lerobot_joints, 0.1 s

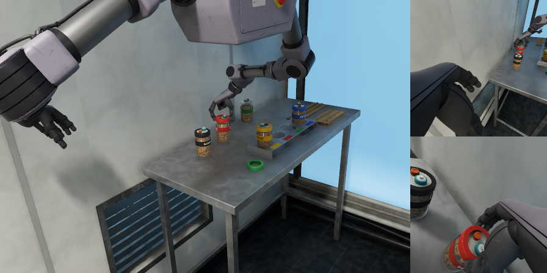R joints -6 31 86 52 -49 -35, 425 -432 118, -1 0 -100, 92 40 -1, 57, tips 14 11 124, 24 83 125, 5 84 125, -12 43 56, -28 40 51. L joints -16 66 116 102 -58 -19, 353 330 322, -30 -39 -87, -77 63 -2, 87, tips 15 4 124, 25 -97 126, 5 -98 126, -15 -98 121, -38 -95 107. Torso joints 742. Base. Camera -559 744 687, 63 -67 -39, -75 -66 -7
{"right_j1.pos": -5.6, "right_j2.pos": 31.2, "right_j3.pos": 85.9, "right_j4.pos": 51.9, "right_j5.pos": -49.0, "right_j6.pos": -34.7, "right_grip.pos": 59, "right_thumb_x.pos": 13.8, "right_thumb_y.pos": 11.2, "right_thumb_z.pos": 124.0, "right_index_x.pos": 23.8, "right_index_y.pos": 82.7, "right_index_z.pos": 124.9, "right_middle_x.pos": 5.0, "right_middle_y.pos": 83.9, "right_middle_z.pos": 124.5, "right_ring_x.pos": -11.8, "right_ring_y.pos": 42.8, "right_ring_z.pos": 55.6, "right_little_x.pos": -27.7, "right_little_y.pos": 40.2, "right_little_z.pos": 51.0, "left_j1.pos": -15.9, "left_j2.pos": 65.7, "left_j3.pos": 115.8, "left_j4.pos": 102.0, "left_j5.pos": -58.1, "left_j6.pos": -19.4, "left_grip.pos": 90, "left_thumb_x.pos": 14.7, "left_thumb_y.pos": 4.2, "left_thumb_z.pos": 124.4, "left_index_x.pos": 25.1, "left_index_y.pos": -97.4, "left_index_z.pos": 125.9, "left_middle_x.pos": 5.0, "left_middle_y.pos": -98.0, "left_middle_z.pos": 125.7, "left_ring_x.pos": -15.4, "left_ring_y.pos": -98.0, "left_ring_z.pos": 121.4, "left_little_x.pos": -38.3, "left_little_y.pos": -95.5, "left_little_z.pos": 106.6, "t1.pos": 741.7, "forward.pos": 0.0, "left.pos": 0.0, "turn_left.pos": 0.0}

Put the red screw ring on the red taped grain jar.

{"right_j1.pos": -9.4, "right_j2.pos": 23.6, "right_j3.pos": 88.0, "right_j4.pos": 22.2, "right_j5.pos": -42.2, "right_j6.pos": 3.0, "right_grip.pos": 44, "right_thumb_x.pos": 18.4, "right_thumb_y.pos": 52.1, "right_thumb_z.pos": 113.2, "right_index_x.pos": 22.7, "right_index_y.pos": 62.4, "right_index_z.pos": 122.1, "right_middle_x.pos": 5.0, "right_middle_y.pos": 63.4, "right_middle_z.pos": 120.1, "right_ring_x.pos": -11.6, "right_ring_y.pos": 42.0, "right_ring_z.pos": 56.3, "right_little_x.pos": -27.3, "right_little_y.pos": 39.4, "right_little_z.pos": 51.7, "left_j1.pos": -16.3, "left_j2.pos": 66.4, "left_j3.pos": 116.0, "left_j4.pos": 102.5, "left_j5.pos": -57.5, "left_j6.pos": -19.5, "left_grip.pos": 91, "left_thumb_x.pos": 14.6, "left_thumb_y.pos": 4.1, "left_thumb_z.pos": 124.4, "left_index_x.pos": 25.4, "left_index_y.pos": -97.4, "left_index_z.pos": 125.9, "left_middle_x.pos": 5.0, "left_middle_y.pos": -98.1, "left_middle_z.pos": 125.7, "left_ring_x.pos": -15.6, "left_ring_y.pos": -97.8, "left_ring_z.pos": 121.5, "left_little_x.pos": -38.2, "left_little_y.pos": -95.7, "left_little_z.pos": 106.6, "t1.pos": 740.9, "forward.pos": 0.0, "left.pos": 0.0, "turn_left.pos": 0.0}
